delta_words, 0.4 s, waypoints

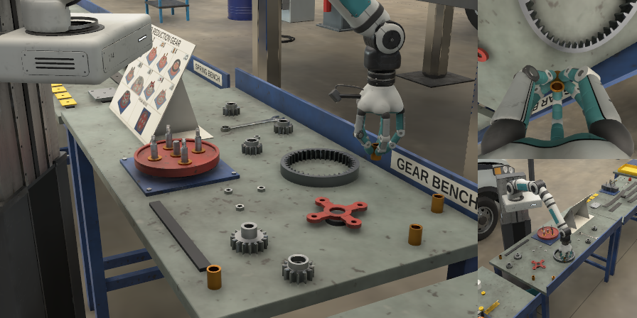R 304 500 1327, 0 100 0, 91 0 41, 18, tips 0 -17 146, 16 -5 145, 10 14 146, -10 14 146, -16 -5 146. Base. Camera 584, -1 37 93, 100 2 0

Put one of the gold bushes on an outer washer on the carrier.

R left 4 up 4 away 6 tipaway 0 close 15t500509495i487504493m491488492r509488492l515504492
